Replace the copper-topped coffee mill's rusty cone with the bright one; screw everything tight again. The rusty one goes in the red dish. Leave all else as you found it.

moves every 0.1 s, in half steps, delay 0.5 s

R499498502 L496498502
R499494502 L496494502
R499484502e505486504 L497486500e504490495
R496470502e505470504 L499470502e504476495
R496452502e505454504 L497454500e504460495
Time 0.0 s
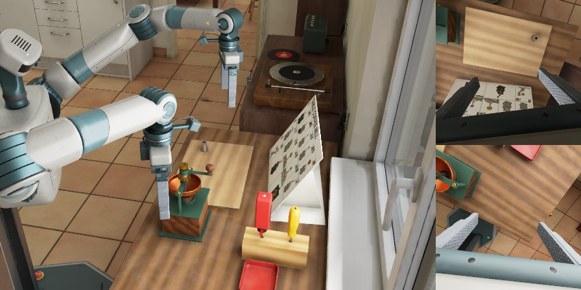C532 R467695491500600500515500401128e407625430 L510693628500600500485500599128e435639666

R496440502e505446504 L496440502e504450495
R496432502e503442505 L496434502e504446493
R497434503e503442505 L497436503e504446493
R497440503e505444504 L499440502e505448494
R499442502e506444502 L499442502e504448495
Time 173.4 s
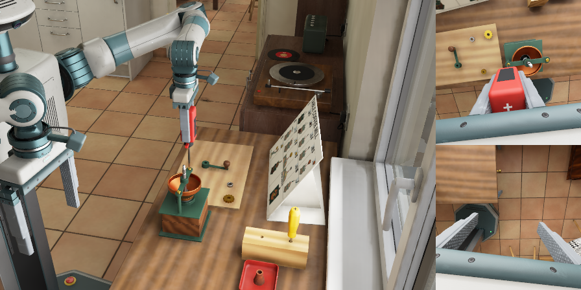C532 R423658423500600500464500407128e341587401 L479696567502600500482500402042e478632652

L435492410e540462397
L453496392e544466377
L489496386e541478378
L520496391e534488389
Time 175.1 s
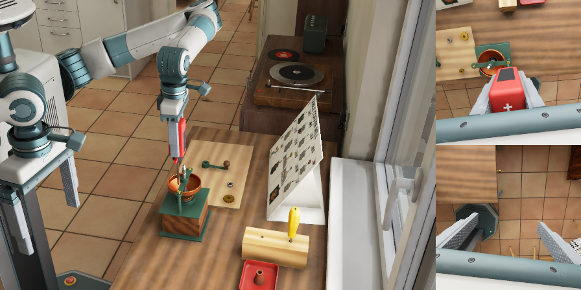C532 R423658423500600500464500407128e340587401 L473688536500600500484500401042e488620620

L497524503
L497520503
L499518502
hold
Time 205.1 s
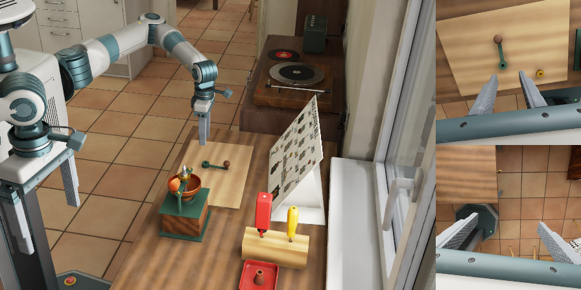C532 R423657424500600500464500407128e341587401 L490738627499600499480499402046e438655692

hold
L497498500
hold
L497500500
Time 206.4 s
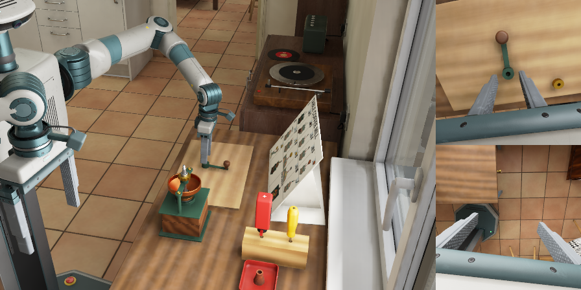C532 R423657424500600500464500407128e341587401 L490760630494600501480500402046e444657689

hold
L498498499500500500470
hold
hold
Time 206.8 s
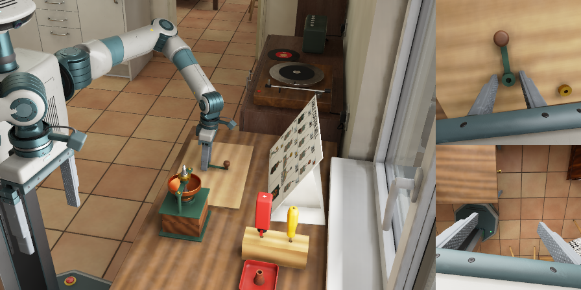C532 R423657424500600500464500407128e341587401 L490766630492600502480500402046e448658687

hold
L497492500
L497468500
L498438499
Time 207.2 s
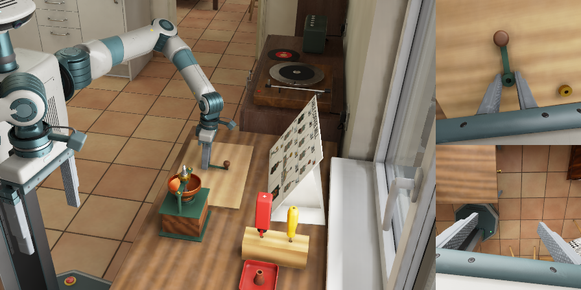C532 R423658424500600500464500407128e341587401 L490767630492600501480500402027e448658687

L498402496
L497380492
L494366482500500497500
L492364472
L488368458500500497500
L486372446
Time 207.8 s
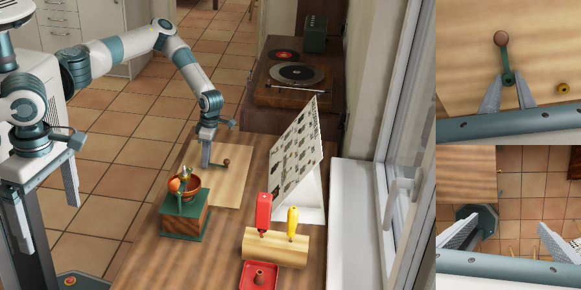C532 R423658424500600500464500407128e341587401 L490763630492600501480500402027e446658688

L480382431500500497500
Re504500501 L478390418e549470471
L474402404e563466459
L472414394500500497500e574460447
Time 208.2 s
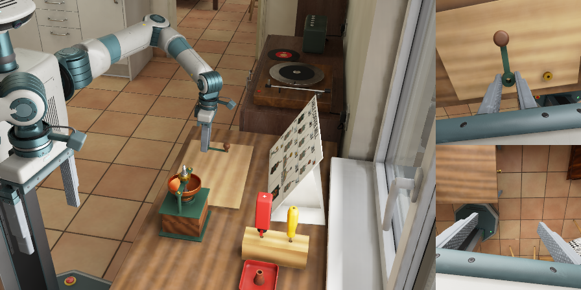C532 R423657424500600500464500407128e341587401 L490743628494600501480500402027e441655691

L469428385e583456437
L467438378
L466448374498500499500
L465458371
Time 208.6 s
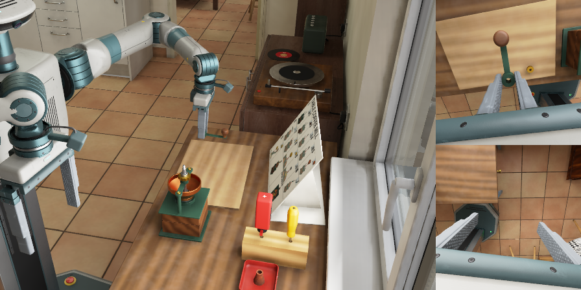C532 R423658424500600500464500407128e341587401 L487724618496600501480500402027e444652689

L465468368497500497500e591456393
L464474367e587452385
L465480365498500496500
L464486367
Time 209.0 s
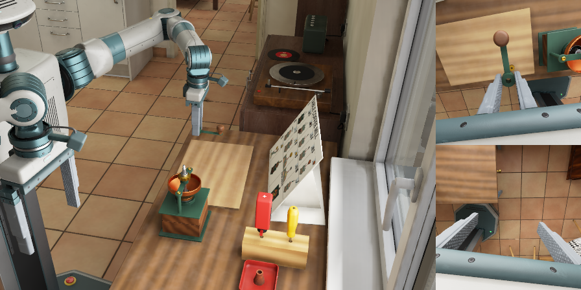C532 R423658423500600500464500407128e341587401 L483711600497600501480501402027e457645679

L466496374
L470504388498500499500
L478516421
L487524457
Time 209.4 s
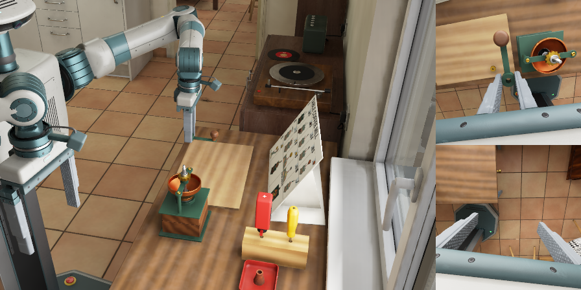C532 R423657423500600500464500407128e341587401 L478706579498600501480500402027e472638663

L493520484
L497512497
hold
L499500502498500499500
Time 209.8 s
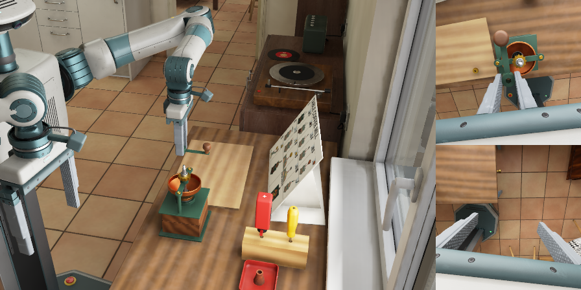C532 R423658423500600500464500407128e341587401 L473705558500600501480501402027e484632642

hold
hold
hold
L516500500500502500500e500498500
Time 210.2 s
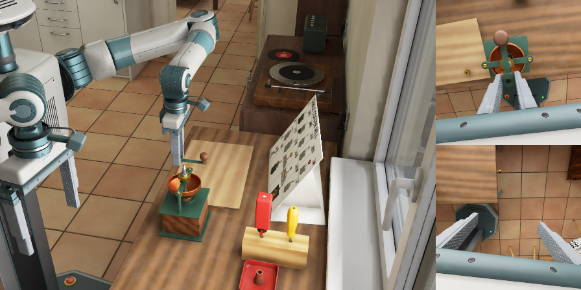C532 R423658423500600500464500407128e340587401 L472708552500600500480500402027e487633635

L531502498e500498500
L531508498e501504498
L518514500
L506522500
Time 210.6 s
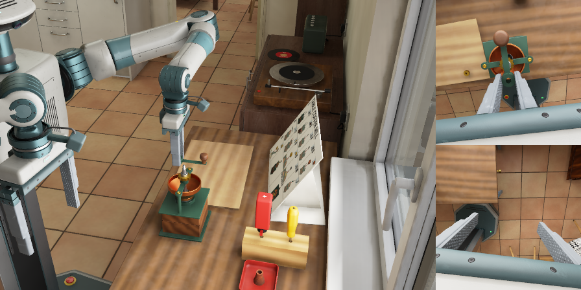C532 R423658423500600500464500407128e341587401 L472708552500600500480500402027e487634636

L499528502
L497530500
L497528500
L499518502
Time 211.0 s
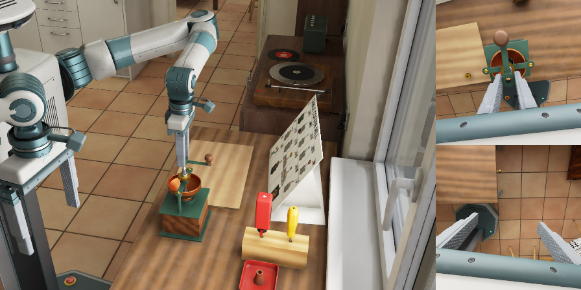C532 R423658423500600500464500407128e341587401 L476709552500600500479500402027e487634636

hold
hold
hold
L499500502
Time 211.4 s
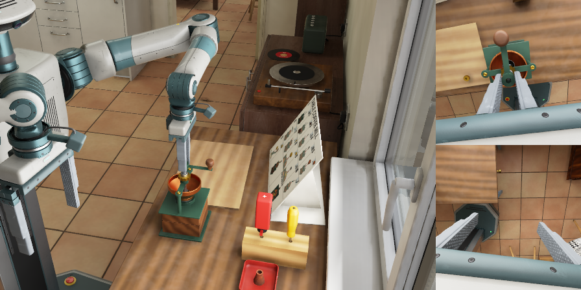C532 R423658423500600500464500407128e341587401 L476714552500600500479500402027e488636635

L499502502
L499508502
L499514502
L499512502
L499508502500500500519
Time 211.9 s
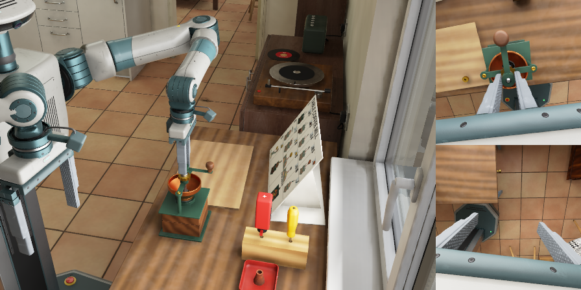C532 R423658423500600500464500407128e341587401 L476715552500600500479500402027e488638635

hold
hold
hold
L497496500
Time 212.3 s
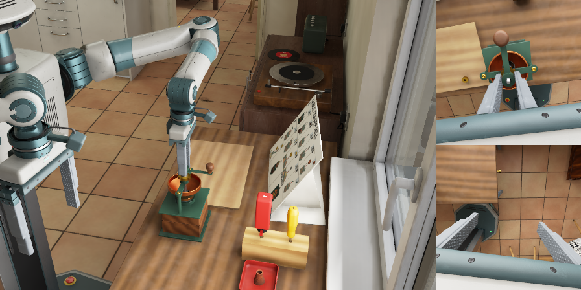C532 R423658423500600500464500407128e341587401 L476717552500600500479500402027e488639635

L497490500
L499478502
L499458502
L498442506
L498436524500494500500
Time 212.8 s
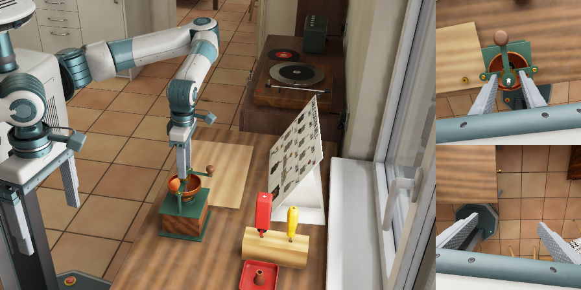C532 R423658423500600500464500407128e341587401 L476718552500600500479500402046e488639635

L494442550500486500500e472470552
L491464587500478500500e455484590
L490488620500472500500
L487514639500470500500
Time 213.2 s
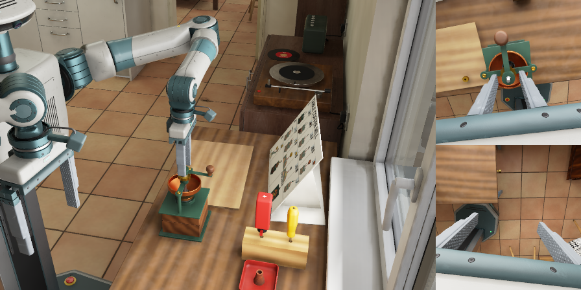C532 R423658423500600500464500407128e341587401 L476714552500600500479500402046e488638635

L487532644500468500500
L489554640500466500500
L489572630502464501500
L489592614502462501500
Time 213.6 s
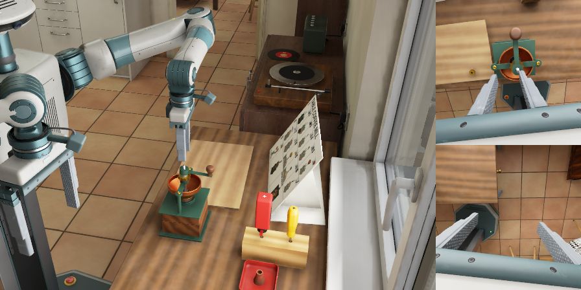C532 R423658423500600500464500407128e341587401 L476706560500600500487500401046e484633642

L491606597503462500500
L491622579501464498500
L493632560501464498500e458546537
L495638543501468498500e480536517
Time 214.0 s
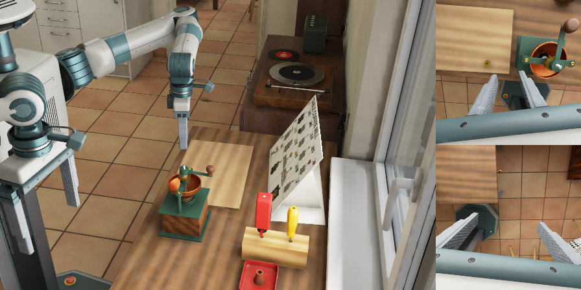C532 R423657424500600500464500407128e341587401 L474711583500600499505499400046e470640665

L497634529501470498500
L497612516501476498500
L498582509500484500500
L497548503498490499500
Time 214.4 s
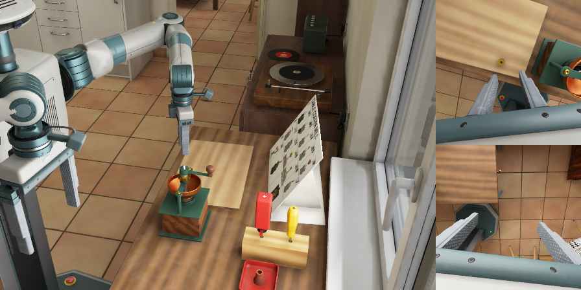C532 R423657423500600500464500407128e341587401 L473729598500600500526500403046e457650680

L497522503498496499500
L497506500
hold
hold
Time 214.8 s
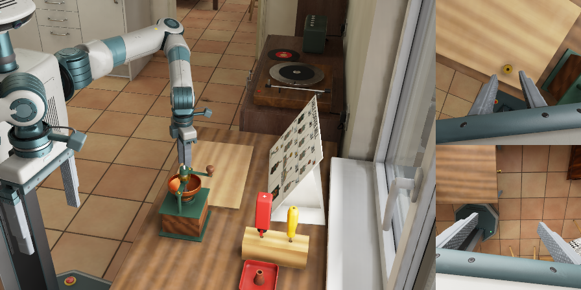C532 R423658423500600500464500407128e341587401 L473750603500600500541501409046e455656682

hold
hold
L499514502
L499532502
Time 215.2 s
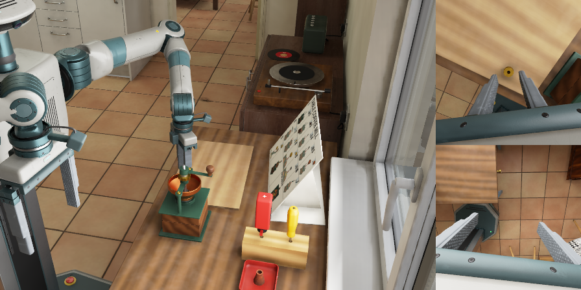C532 R423657424500600500464500407128e341587401 L472755603500600500544500410046e455658681

L497554500
L497564500
L500556500
L498540499
hold
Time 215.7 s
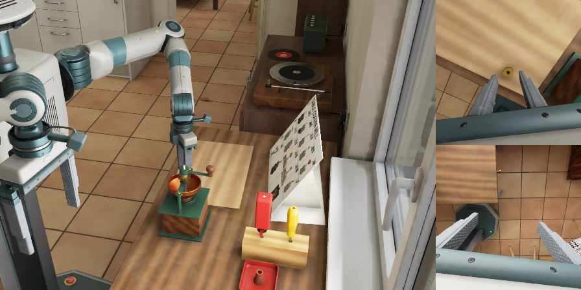C532 R423658423500600500464500407128e341587401 L473755603500600500543500410046e455658681

hold
hold
hold
L499500502500500500466
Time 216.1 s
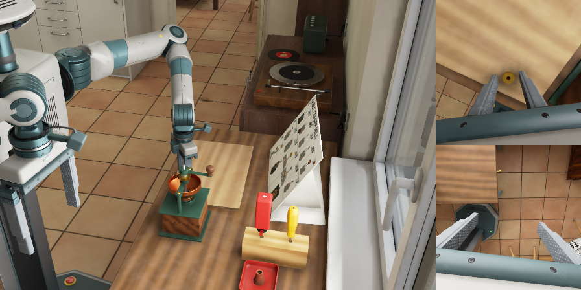C532 R423658423500600500464500407128e341587401 L473765603500600500543500410046e458661679

hold
hold
hold
L497482500
L497454500
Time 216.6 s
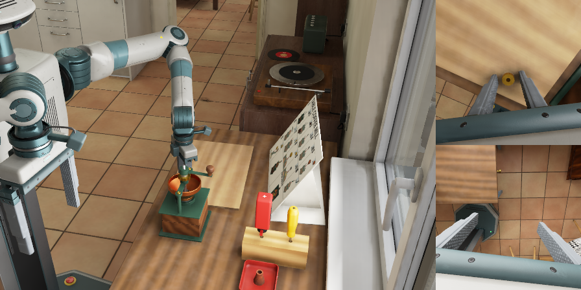C532 R423657423500600500464500407128e341587401 L472767603500600500543500410046e458662678

L498418499e486470514
L498388496e482460519
L498370490e486458514
L497362485e494460508
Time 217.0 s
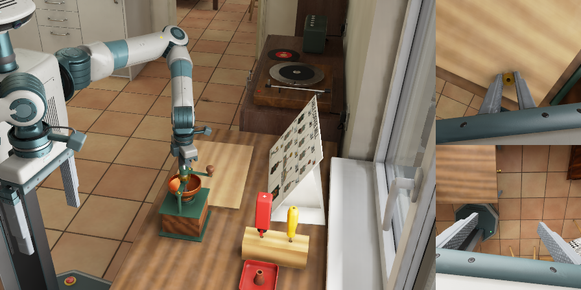C532 R423658423500600500464500407128e341587401 L473767603500600500543500410025e458662678

L497360476e503460497
L497360466e519460484
L498366453502500501500e537454469
L498372438e556450450
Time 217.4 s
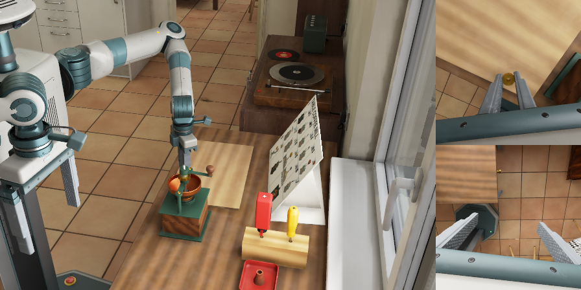C532 R423657424500600500464500407128e341587401 L473754603500600500543499410025e456659681

L496382421e572440428
L497392405
L496408391
L497424380
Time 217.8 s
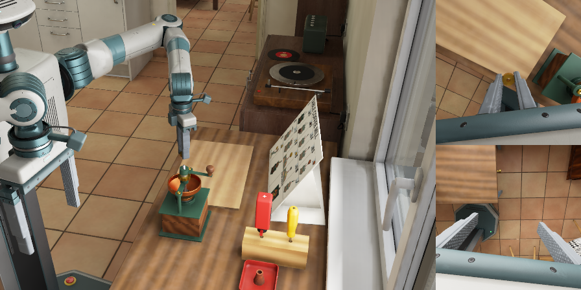C532 R423657423500600500464500407128e341587401 L472732599501600499544499410025e455652682

L497444371e586438368
L496460363e582446357
L496476366
L496492375
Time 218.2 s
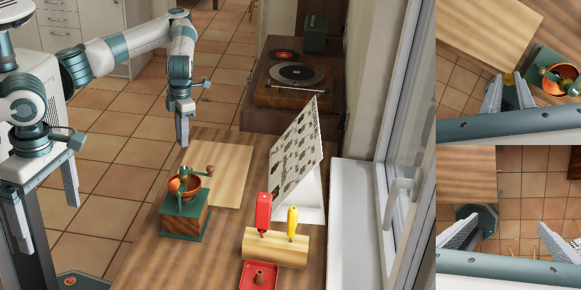C532 R423658423500600500464500407128e341587401 L472713586500600500543500410025e464643673

L496510402
L497526439
L498528472
L498520493
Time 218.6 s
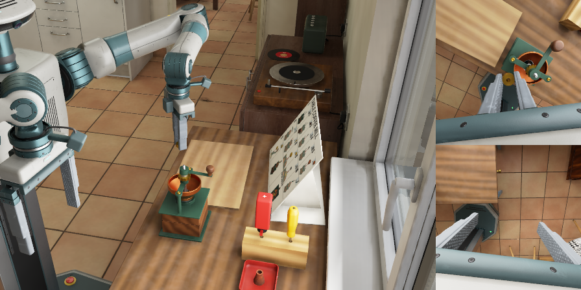C532 R423658423500600500464500407128e341587401 L473704565500600501544501410025e479633652

hold
hold
hold
L512500510
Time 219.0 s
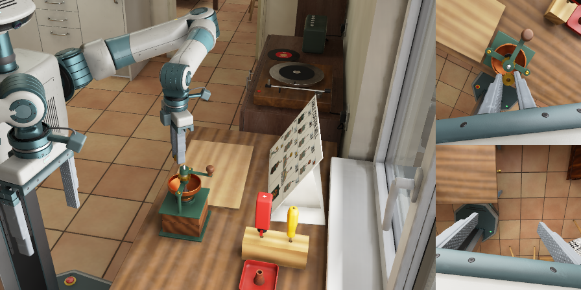C532 R423658423500600500464500407128e341587401 L472706550500600501544501410025e487631634

L526502519
L527506521
L517508514
L505510507
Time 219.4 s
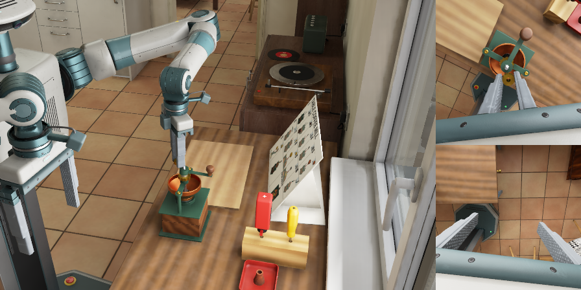C532 R423658423500600500464500407128e340587401 L472708550500600500543500410025e488632633

L499512502
L497516500
L497518500
L499514502
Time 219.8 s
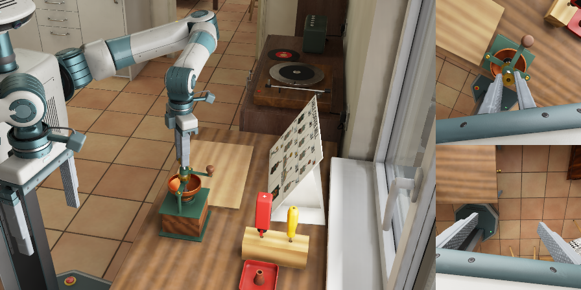C532 R423658423500600500464500407128e341587401 L476709552500600500544500410025e487633635

hold
hold
hold
L499500502500544500500e500496497
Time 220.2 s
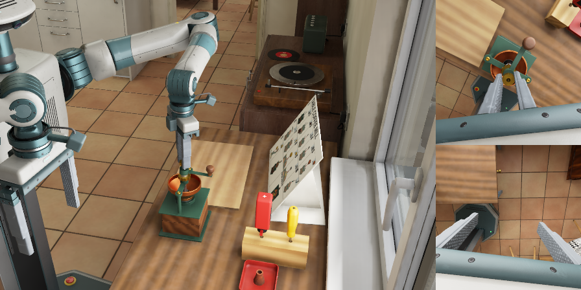C532 R423658423500600500464500407128e341587401 L476711552500600500543500410025e487635636

L499502502500588500500
L499502502500624500500
L499502502500636500500
L499502502500640500500e503510500
L500502503500642500500
